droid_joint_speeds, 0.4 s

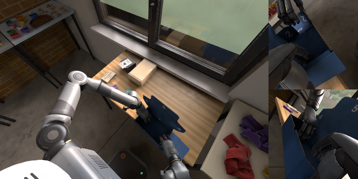R joints -12 60 -39 129 33 -17 1, 399 -120 792, 24 30 -93, 59 71 38, 54, tips 17 10 123, 27 81 125, 6 82 124, -16 81 121. L joints 70 57 -100 105 107 -30 -52, 465 98 751, 0 5 -100, 8 100 5, 65, tips 17 -6 123, 27 -88 125, 6 -87 124, -16 -88 121. Torso joints 651. Base. Camera 234 -92 1672, 37 37 -85, 62 -78 -7

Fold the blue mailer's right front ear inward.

[0.45, -0.27, -0.27, -0.18, 0.07, -0.20, -0.05, 0.47, 0.000, 0.006, 0.000, 0.000, 0.000, 0.000, 0.000, 0.000, 0.000, 0.000, 0.000, 0.000, 0.00, -0.01, 0.00, -0.01, 0.01, -0.01, -0.01, 0.23, 0.000, 0.000, 0.000, 0.000, 0.000, 0.000, 0.000, -0.003, 0.000, 0.000, 0.000, 0.000, 0.000, 0.000, 0.000, 0.002]
